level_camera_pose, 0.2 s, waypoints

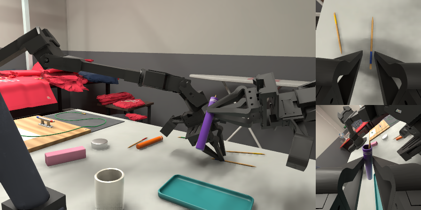R 109 99 429, -92 26 30, 39 57 72, 14. L 168 242 565, 52 85 -3, -39 21 -90, 22. Camera 256, 1 20 98, 100 -3 0
R527525357408526530539557572014 L542560391552585497461521410022

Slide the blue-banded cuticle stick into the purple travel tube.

R527525357408526530540557572010 L542561391553585497461521410011
